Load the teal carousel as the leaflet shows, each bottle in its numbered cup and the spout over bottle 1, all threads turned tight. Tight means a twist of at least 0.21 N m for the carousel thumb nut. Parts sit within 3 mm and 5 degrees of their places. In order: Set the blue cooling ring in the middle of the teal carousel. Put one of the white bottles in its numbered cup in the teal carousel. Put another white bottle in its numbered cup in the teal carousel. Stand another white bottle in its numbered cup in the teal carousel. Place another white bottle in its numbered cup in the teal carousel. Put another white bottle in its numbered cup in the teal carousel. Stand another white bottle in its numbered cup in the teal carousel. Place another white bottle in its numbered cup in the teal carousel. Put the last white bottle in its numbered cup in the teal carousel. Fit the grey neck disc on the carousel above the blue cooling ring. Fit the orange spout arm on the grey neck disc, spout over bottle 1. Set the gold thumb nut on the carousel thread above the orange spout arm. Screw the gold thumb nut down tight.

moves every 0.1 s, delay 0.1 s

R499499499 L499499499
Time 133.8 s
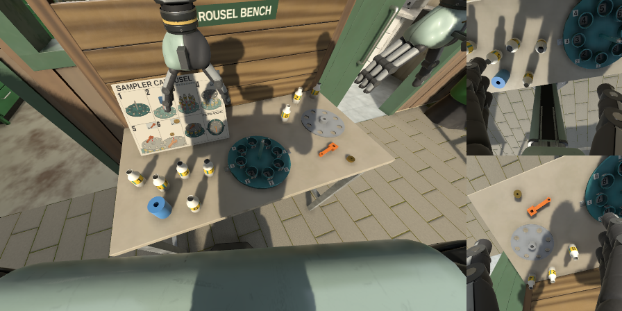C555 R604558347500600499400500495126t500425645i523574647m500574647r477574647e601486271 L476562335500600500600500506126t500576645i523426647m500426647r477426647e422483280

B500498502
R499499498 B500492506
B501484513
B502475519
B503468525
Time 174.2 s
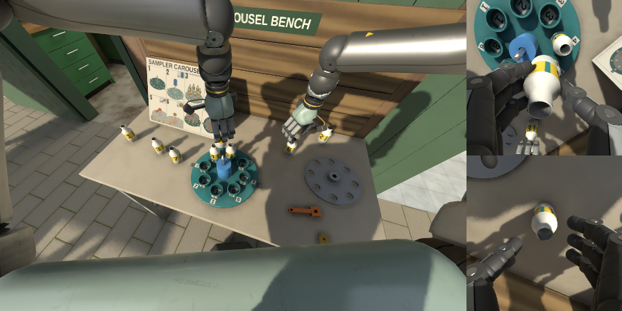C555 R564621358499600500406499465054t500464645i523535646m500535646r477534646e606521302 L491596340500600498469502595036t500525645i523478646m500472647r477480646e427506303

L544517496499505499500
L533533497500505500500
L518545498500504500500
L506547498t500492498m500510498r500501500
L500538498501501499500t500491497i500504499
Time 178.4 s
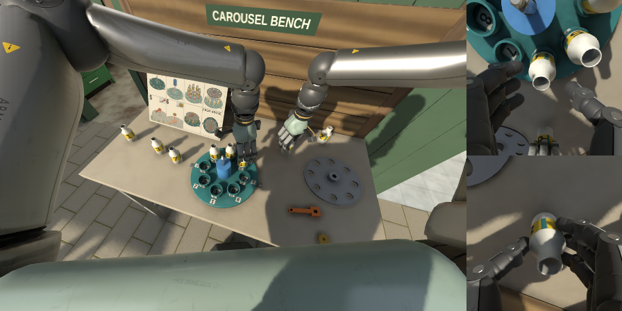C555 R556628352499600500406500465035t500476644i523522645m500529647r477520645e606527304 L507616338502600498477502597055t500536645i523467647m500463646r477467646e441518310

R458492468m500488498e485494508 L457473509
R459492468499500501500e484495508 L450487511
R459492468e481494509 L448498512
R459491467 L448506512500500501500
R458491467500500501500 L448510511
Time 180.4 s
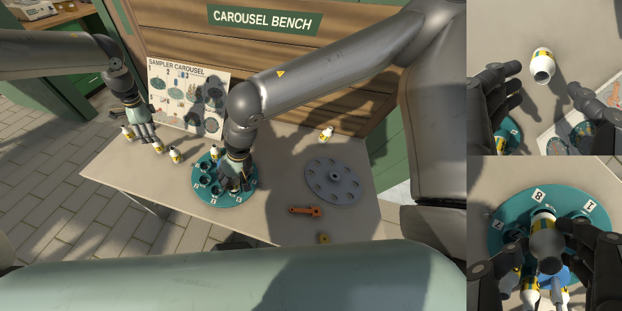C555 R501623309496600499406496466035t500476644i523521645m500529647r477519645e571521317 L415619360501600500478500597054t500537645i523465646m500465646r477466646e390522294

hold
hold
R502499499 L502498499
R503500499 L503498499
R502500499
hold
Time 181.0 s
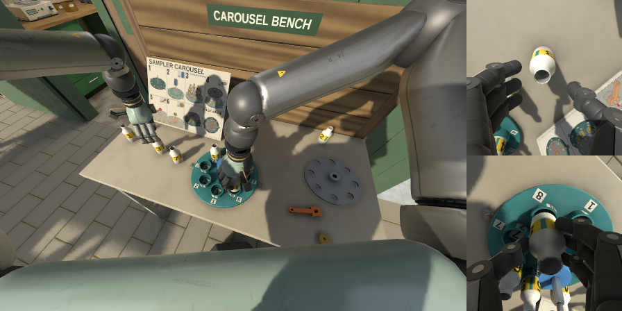C555 R501623309496600499406496466035t500476644i523521645m500529647r477519645e571521317 L416619360500600500478500597054t500537645i523465646m500465646r477466646e390522295

hold
R500501499500500501500 L501509498
R500503499 L501519497e498516506
R501504499499500501500 L500524497e496522506
R501504499t500507499i500499500m500487496r500499500 L500524499
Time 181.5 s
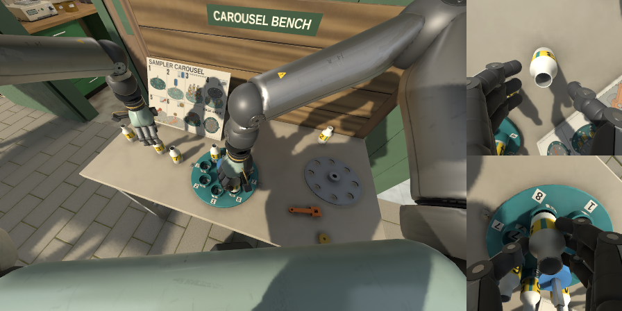C555 R501624309495600499406495466035t500476644i523521645m500529647r477519645e571522318 L416623360500600500478500598054t500537645i523465646m500465646r477466646e389525296

R501506499 L501520499
R501507498 L501515498
R501508498 L501508498
R501508499 L501502499
hold
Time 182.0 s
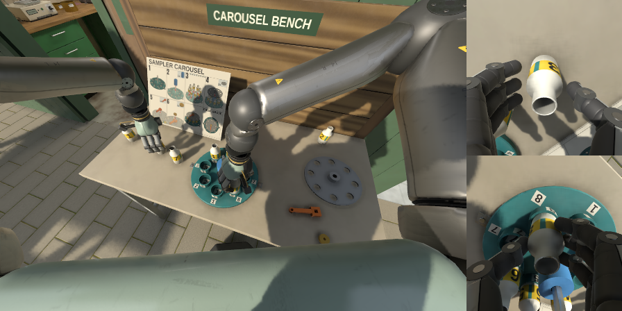C555 R501628308495600498406495466035t500475645i523520645m500527646r477519645e571525318 L416633360500600500478500597054t500537645i523465646m500465646r477466646e389531297

Rt500510497i500499500m500490498
L500499499
R499502499
hold
hold
L500499499
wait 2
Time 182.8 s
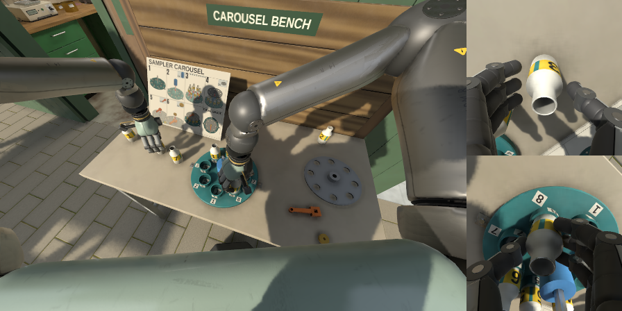C555 R501628309495600498406495466035t500474645i523520645m500526646r477518645e571525319 L416633360500600500478500597054t500537645i523465646m500465646r477466646e388531297

R499496499 L500499500
R499491499
R500488499
R501487498
R502492498
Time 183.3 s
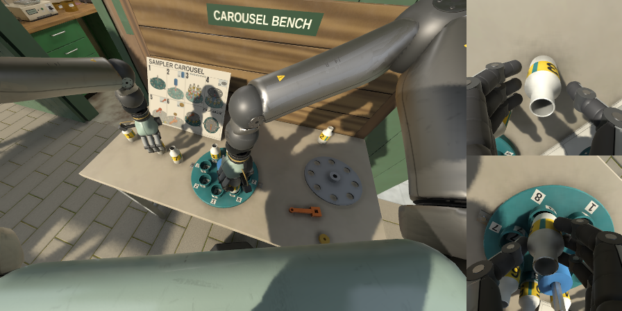C555 R501625309495600498406495466035t500475645i523520645m500527646r477518645e572524318 L416633360500600500478500597054t500537645i523465646m500465646r477466646e389531297

hold
hold
hold
R499499499501500496500
R498499499501500493500
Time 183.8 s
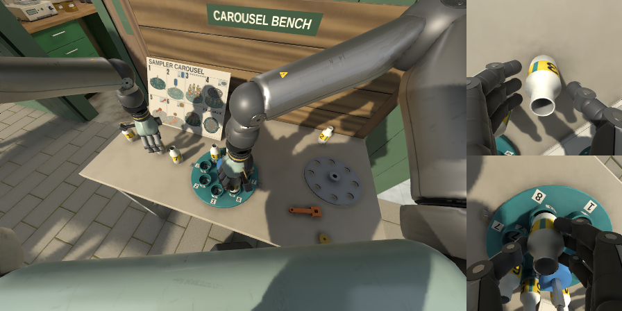C555 R501624308496600498406495466035t500475645i523520645m500527646r477518645e572523317 L416633360500600500478500597054t500537645i523465646m500465646r477466646e389531297

R498501499501500495500 L500499498
R500502499
R502503499
R502504499
R501505499
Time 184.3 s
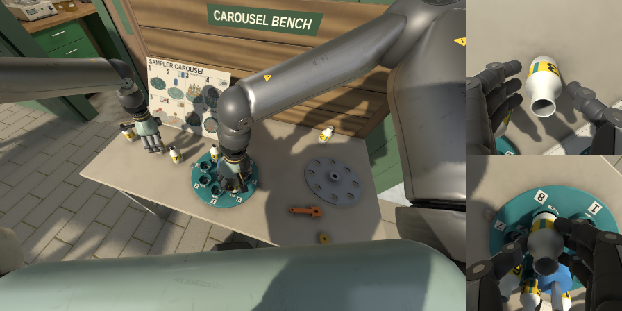C555 R501625309502600499406502466035t500475645i523520645m500527646r477518645e566522318 L416633360500600500478500597054t500537645i523465646m500465646r477466646e389531297

R500507499
R501508499
R501508499
R501505499 L501499499
hold
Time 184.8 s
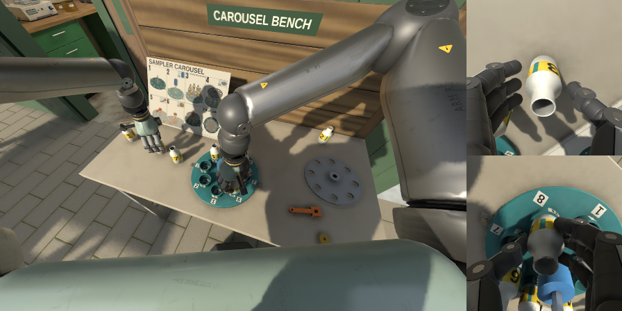C555 R501629309502600499406501466035t500475645i523520645m500527646r477518645e565525319 L416633360500600500478500597054t500537645i523465646m500465646r477466646e389531297

R501499499
hold
R501500499t500507498m500491498 Lt500498500i500501500m500502500r500501500
R501503499t500502500m500497500e498500500 L501500499t500495500i500505500m500505500r500505500
R501506499t500499500m500501500 Lt500492500i500508500m500508500r500508500e500506502
R501506499i500501500r500501500 Lt500489500i500511500m500510500r500511500
R501504499t500499500i500502500r500502500 Lt500489500i500511500m500511500r500511500
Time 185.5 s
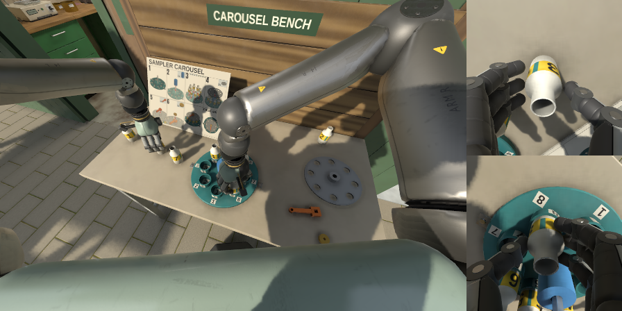C555 R501631309502600499406501466038t500473645i523520645m500529647r477518645e564525319 L416634360500600500478500597044t500532645i523471646m500470647r477471646e388532297

R501502499t500499500i500502500m500501500 L501499499t500496499i500501500m500502500r500501500
Rt500497500i500504500m500503500r500504500 Lt500495498i500500499m500503499r500500499
R500499499t500493500i500509501m500507500r500510501 Lt500491497i500501499m500506498r500501499
R499497499t500499500i500504501m500501500r500505501 L501498499
R500489499t500497500i500506501m500503500r500507501 L501489499t500491498i500504500m500510498r500504500
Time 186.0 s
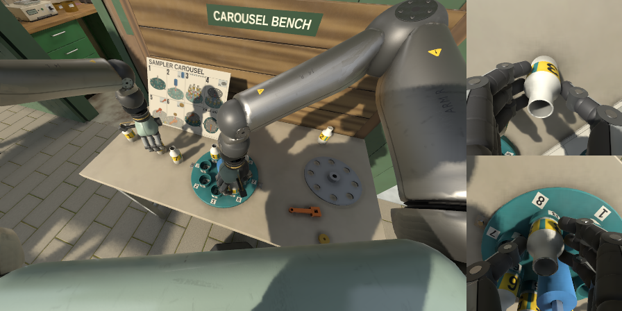C555 R500632309502600499406501466046t500469645i523526646m500533647r477525646e564526320 L416634360500600500478500597037t500526644i523477646m500472647r477477646e388533297

R502478499t500495500i500507501m500505500r500508501 L502478499m500511498
R507465501t500494500i500507500m500505500 L505465497i500504499m500512497
R513458505m500502500r500505500 L510457495t500491498r500502499
R524461513m500499500 L519455491499500500500m500512497
R534470519m500498500e539483483 L527460487e512477499
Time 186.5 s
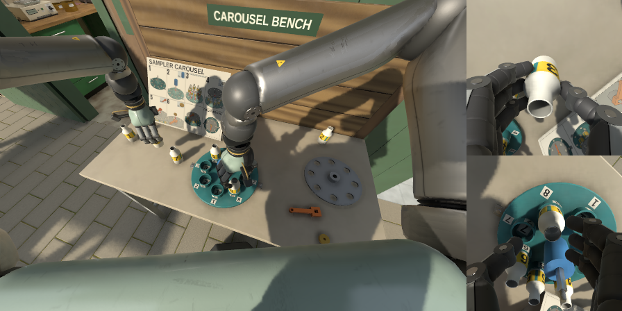C555 R504616311502600500406501466055t500464645i523534646m500537647r477534647e570518316 L419618359500600500478500597036t500525644i523479646m500472647r477481645e388526295

R541483524r500501500e539484481 L536470485t500492498i500502500e516475500
R545493526e536488481 L542480482499500500500t500494499i500501500m500510498r500498501e517480502
R545499526e535497484 L545490479
R544501526501500500500e533504487 L546497479499500500500
R544502527e531507488 L546502479e520494510
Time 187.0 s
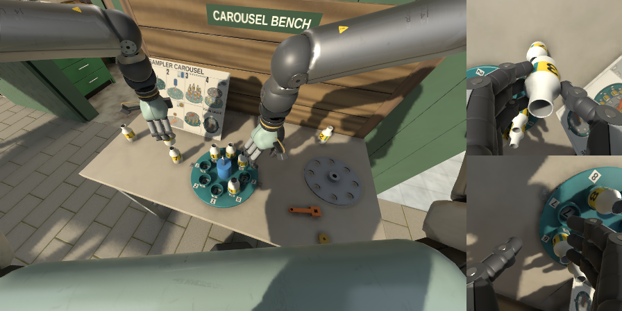C555 R526610325501600499406501466054t500464645i523535646m500535647r477535646e591511306 L439606349500600499478501597036t500526645i523478646m500472647r477480646e394515294

R545502527e528508488 L547504478e523491510
R545502526e525508488 L546505478499500499500t500492498m500510498r500501500e524496511
R544501525e521507489 L544508480e523503514
R544501526e518507490 L536519483499500499500m500511498e521511516
R543501527500500500500e515506491 L527528486t500492498
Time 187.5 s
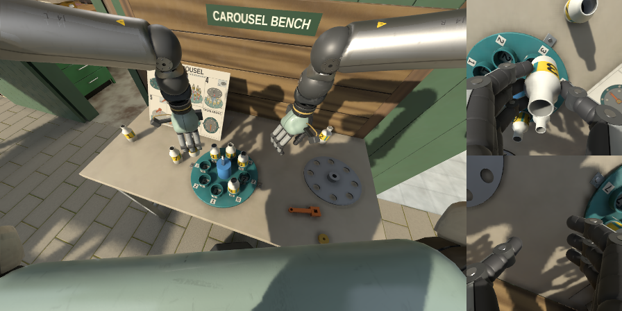C555 R551611340501600500406501466054t500464645i523535646m500535647r477535646e606515299 L464610339500600497478503597036t500526645i523478646m500472647r477481646e405513300

R543501527e512506493 L515528492
R543500526501500500500e509505495 L505522497
R542500525e508508498 L500511498
R543501525
R543502525
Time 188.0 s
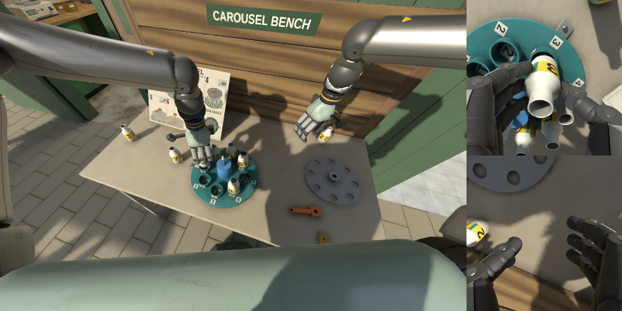C555 R575613354500600499406499465054t500464645i523535646m500535647r477535646e614519294 L470622336500600497478503597036t500526645i523478646m500472647r477481646e410520305

R544501526
R544500527
R543502526
R541504525
R536507522
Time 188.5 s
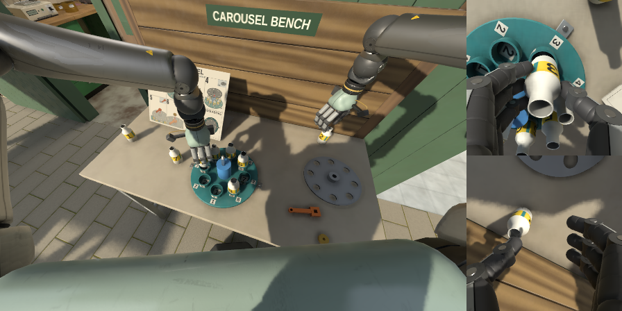C555 R600614369500600499406499466054t500464645i523535646m500535647r477535646e612523297 L470622336500600497478503597036t500526645i523478646m500472647r477481646e410519305

R523513514
R510516506501500500500
R502510500
hold
hold
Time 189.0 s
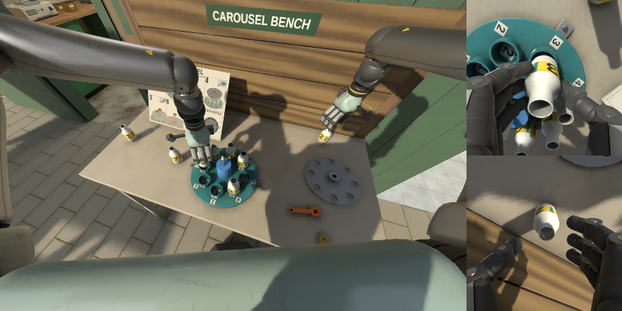C555 R609621375499600500406499465054t500464645i523535646m500535647r477535646e609528302 L470622336500600497478503597036t500526645i523478646m500472647r477481646e410519305

hold
hold
L499500499
R498499499 L498501499
hold
R498498498
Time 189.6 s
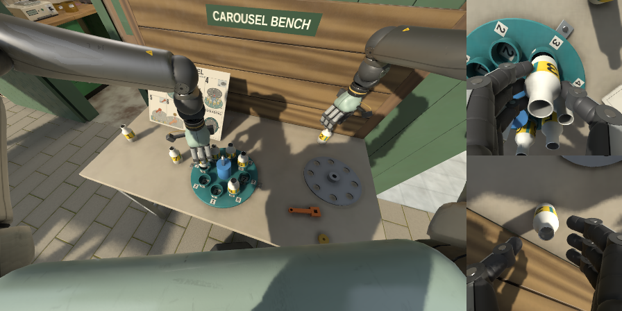C555 R609621375500600500406499465054t500464645i523535646m500535647r477535646e609528302 L469622336500600497478503597036t500526645i523478646m500472647r477481646e410520305

hold
hold
hold
R499509499 L499501497
R498519499e501518505 L499503496501500499500
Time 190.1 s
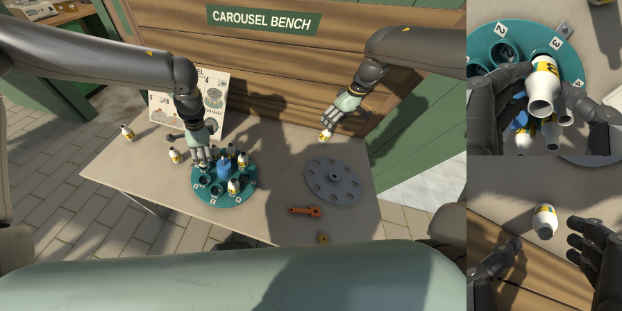C555 R608621375500600500406500465054t500464645i523535646m500535647r477535646e610528302 L469622336500600497478503597036t500526645i523478646m500472647r477481646e410520305

R499524499 L500504497
R499524498 L500504498500500499500
R498521498 L499506499
R499515499e500515503 L499507499
R499508499e499512503 L499508499
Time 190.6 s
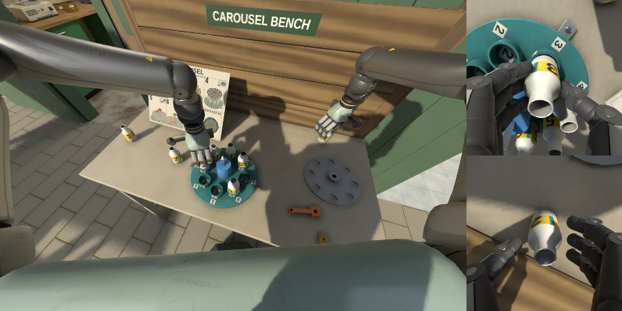C555 R608634375500600500406499465054t500464645i523535646m500535647r477535646e611536304 L469625335501600497478503597036t500526645i523478646m500472647r477481646e409521305

R499502498 L499508499
hold
hold
hold
hold
hold
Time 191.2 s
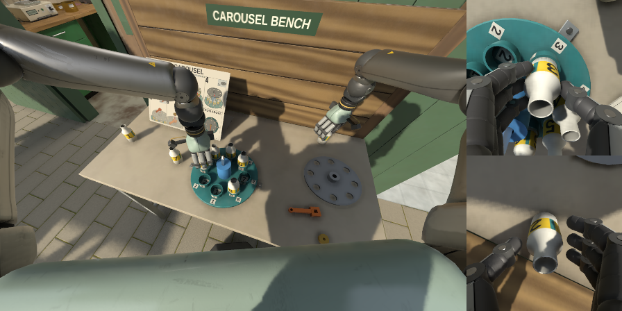C555 R608635375500600500406499465054t500464645i523535646m500535647r477535646e611538304 L469628335502600497478503597036t500526645i523478646m500472647r477481646e409523306

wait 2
R499499499t500504500i500497500m500496500r500497500 L499502499t500496499m500506499
R499500499t500507500i500493500m500493500r500493500 L499506499t500499500i500501500m500501500
Rt500510500i500490500m500490500r500490500 L499507499t500501500i500499500m500499500r500499500
Rt500511500i500489500m500489500r500489500 L499504499t500501500
Rt500502500i500499500m500499500r500499500 L500501498t500501500i500498500m500499500r500498500
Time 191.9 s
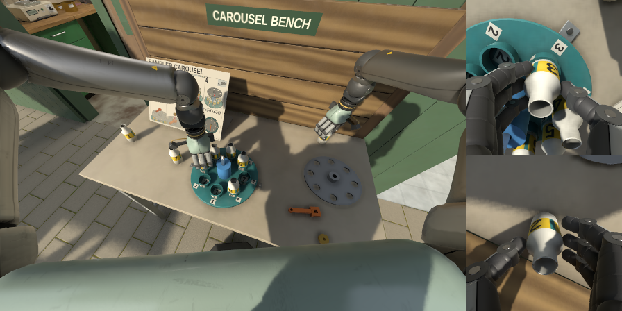C555 R608635375500600500406499465040t500470645i523527646m500528647r477527647e611538304 L469630335501600497478503597039t500527645i523478646m500470648r477480646e409524307

Rt500504499i500500499m500498499r500500499 L500500497t500501500i500498500m500499500r500498500
Rt500508497i500499499m500495498r500499499 L500500497t500505500i500494500m500495500r500494500
R499497498t500510497i500497499m500493498r500496499 L499498497t500501499i500498500m500500499r500496500
R498488498 L499490498t500504499i500495500m500497499r500493500
R495476497t500508498i500496500m500490498r500496500 L499480499500499500500t500506500i500493501m500495500r500491501
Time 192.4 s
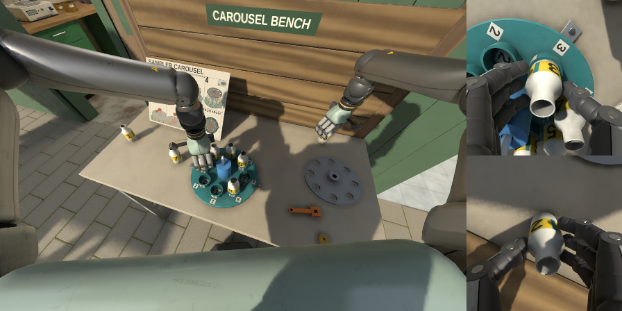C555 R608635375500600500406499465036t500475644i523524645m500529647r477523646e611538304 L469630334501600497478503597044t500530645i523474646m500468647r477475646e409525307

R484467492500502500500m500489498 L496468500500496500500t500507500i500492500m500494500r500491501
R472464486500503500500t500508498 L491462501501493500500m500497499
R461470482500503500500i500498500m500488498r500498500 L478468507501490501500i500497500m500501500e487484487
R454479480500503500500 L465481512501487501500e482491487
R451485479e495485499 L458497515501487500500m500501500r500499500e479501489
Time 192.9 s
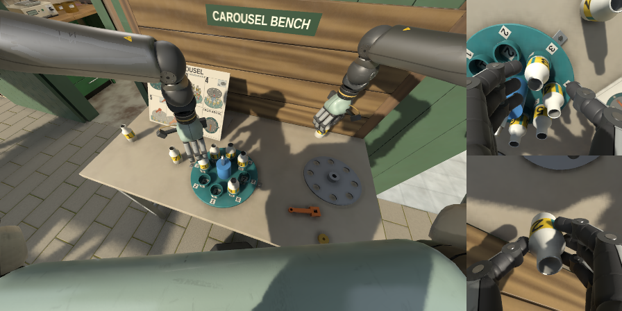C555 R595619369500600500405500469036t500475644i523520646m500529647r477520646e614531300 L463614337501600498466502594054t500536645i523466646m500464647r477466647e404517302

R449486479499502501500t500509498i500498500m500487497e492483500 L455507517500487501500
R450486479499503501500e490484502 L457510515500487501500
R452486478499503501500e488484503 L461510513501488501500
R451485477500503501500e486486505 L469508510501491501500
R452486478500503501500e484488507 L480505506501494501500
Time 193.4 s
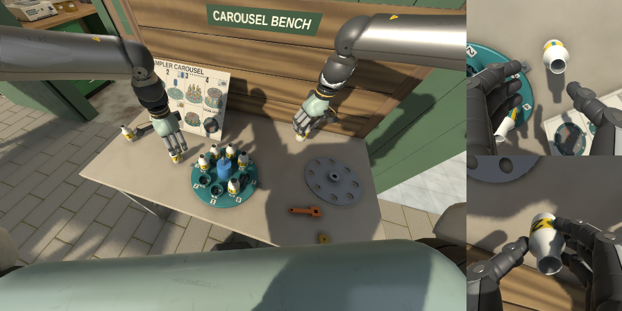C555 R568612358499600500403499474036t500475644i523519646m500529647r477519646e611522299 L441618345501600499444501583054t500537645i523465647m500465647r477465647e393519296

R452486479499502501500e480483507 L490501503
R452487479499502501500e477483508
R452486479500503501500e477487509
R452486478500503501500e476491510
R451486478500503501500e471486508
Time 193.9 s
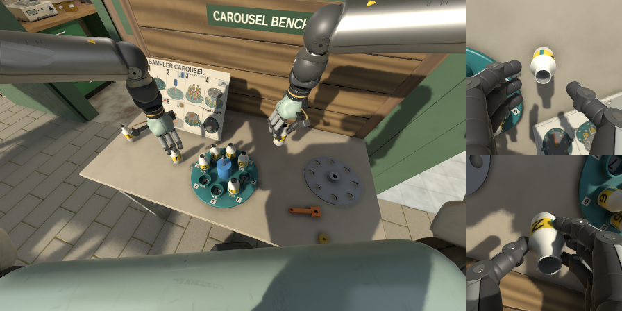C555 R541605347498600500402498479036t500475644i523519646m500529647r477519646e601514302 L437619347500600500441500581054t500537645i523465647m500465647r477465647e391521295

R452487479499503501500e468481506
R453486478499502501500e468485506
R453486478500502501500e468490507
R453486479500503501500
R452486479500503501500 L501499499
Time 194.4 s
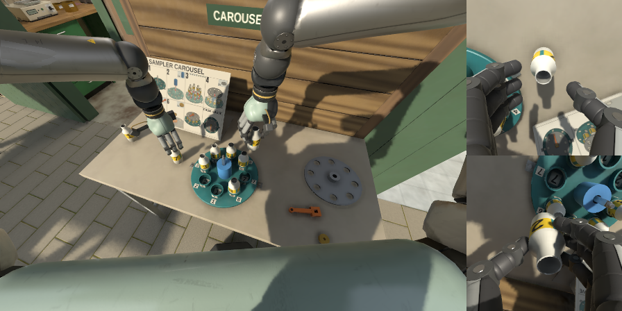C555 R515597335497600500401498484036t500475644i523519646m500529647r477519646e585505305 L437619347500600500442500581054t500537645i523465647m500465647r477465647e392521295

R452487478500503501500
R452487478
R452487478499502501500e459493501
R453491479500503501500e458494499
R455504480500503501500
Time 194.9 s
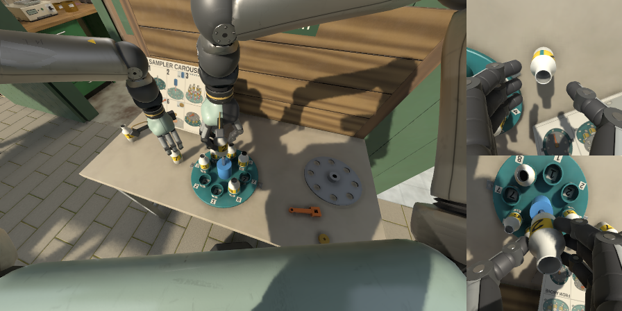C555 R488590324497600500401497489036t500475644i523519646m500529647r477519646e564501307 L437619347500600500442500581054t500537645i523465647m500465647r477465647e392521295

R461519482500503501500
R474535488500503501500
R487547494500502501500
R496551497e488528514
R501549499i500498499m500486497r500499500e491526512
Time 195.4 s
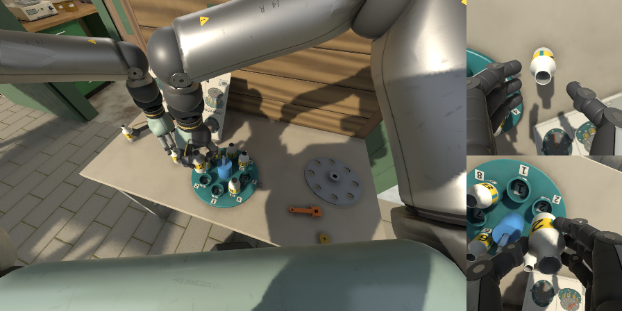C555 R472608318496600500400496494036t500475644i523519646m500529647r477519646e547510312 L438619347500600500442500581054t500537645i523465647m500465647r477465647e392521295

R502538499
R502525499
R501513499
R501503499
hold
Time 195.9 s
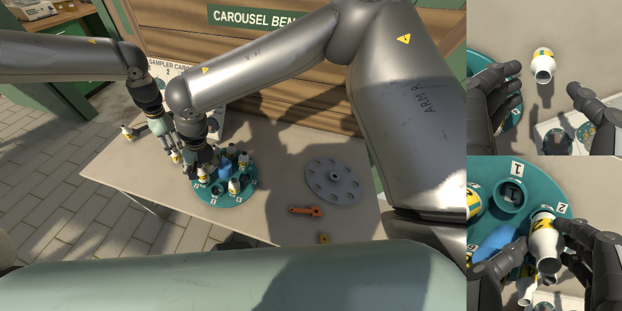C555 R472623318496600500400496494035t500475645i523519645m500529647r477518646e543520316 L438619347500600500442500581054t500537645i523465647m500465647r477465647e392521295

hold
hold
hold
R502499499 L502499499
R503499499 L503499499
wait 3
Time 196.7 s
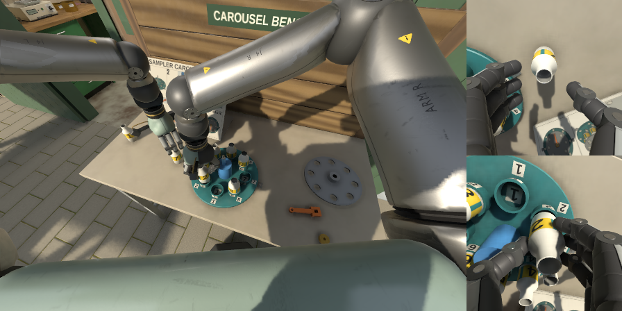C555 R473623318496600500400496494035t500475645i523519645m500529647r477518646e544520316 L438619347500600500442500581054t500537645i523465647m500465647r477465647e392521295

R500502500 L500509498
R500504501 L500520498
R500504501 L500525498
R500504500 L501524499
R501506499 L501521499
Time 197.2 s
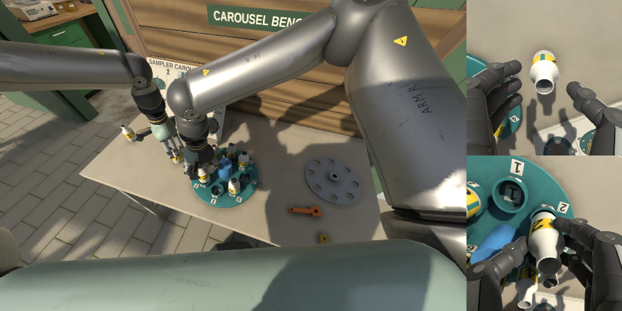C555 R472624318496600500400496494035t500475645i523519645m500529647r477518646e543521317 L438626347500600500442500581054t500537645i523465647m500465647r477465647e392525297

R502507498 L501516499
R502508498 L501508498
R501508499
L501499499
hold
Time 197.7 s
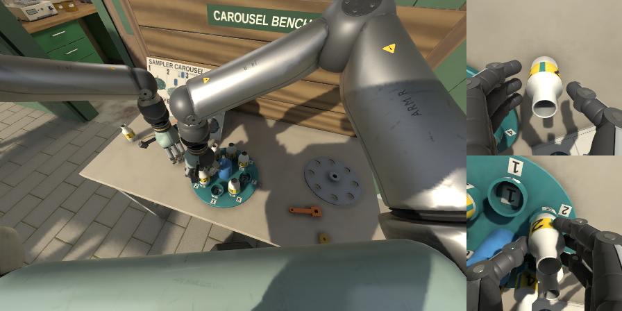C555 R472629318496600500400496494035t500475645i523519645m500529647r477518646e542523318 L438634347500600500442500581054t500537645i523465647m500465647r477465647e392529299

R501499499
hold
R501500499t500506499i500499500m500489498 Lt500499500i500502500m500502500r500502500
R501503499t500502500m500496500 L501500499t500495500i500505500m500505500r500505500
R501506499t500500499i500501500m500501500 Lt500492500i500508500m500508500r500509500
R501506499t500500499r500501500 Lt500489500i500511500m500511500r500511500
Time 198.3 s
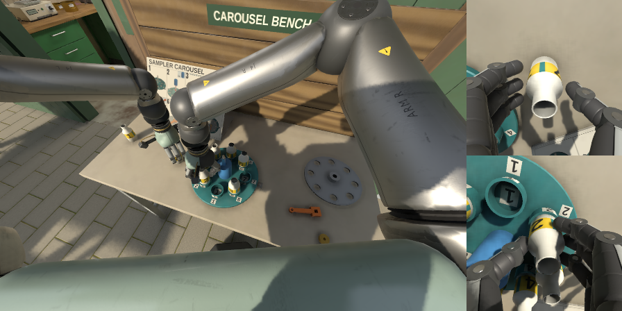C555 R472630318496600500400496494037t500474645i523519646m500529648r477518646e542524318 L438634347500600500442500581049t500534645i523468647m500468647r477468647e392529299

R501504499t500499500i500501500m500501500r500502500 Lt500489500i500511500m500511500r500507500
Rt500499500i500502500 Lt500497500i500501500m500501500r500501500
R500500499t500497500i500503500m500503500r500504500 Lt500495498i500500499m500503498r500501499
Rt500492500i500509500m500506499r500509500 Lt500491497i500501499m500506498r500503499
R499498499t500498500i500504500m500500499r500505500 Lr500503499
